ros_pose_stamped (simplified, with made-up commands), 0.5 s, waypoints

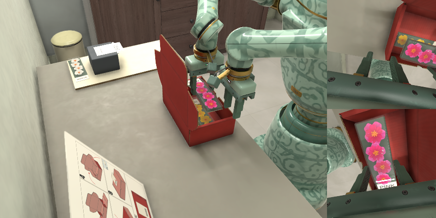R 584 2 120, 0 0 -100, 100 -3 0, 54. L 563 146 139, 0 0 -100, -2 -100 0, 40. Base. Camera 965 678 703, -26 -71 -66, -93 36 -3
right_pose: {position: {x: 0.5837, y: 0.0018, z: 0.1200}, orientation: {x: 0.717, y: 0.697, z: 0.002, w: 0.001}}
right_gripper: {position: 0.0539}
left_pose: {position: {x: 0.5633, y: 0.1458, z: 0.1393}, orientation: {x: 1.000, y: -0.008, z: -0.001, w: 0.002}}
left_gripper: {position: 0.0399}
base: {forward: 0.0000, left: 0.0000, turn_left: 0.000}

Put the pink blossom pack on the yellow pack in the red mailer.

right_pose: {position: {x: 0.5850, y: 0.0013, z: 0.0973}, orientation: {x: 0.718, y: 0.696, z: 0.002, w: 0.001}}
right_gripper: {position: 0.0527}
left_pose: {position: {x: 0.5632, y: 0.1457, z: 0.1394}, orientation: {x: 1.000, y: -0.007, z: -0.001, w: 0.002}}
base: {forward: 0.0001, left: 0.0001, turn_left: 0.000}
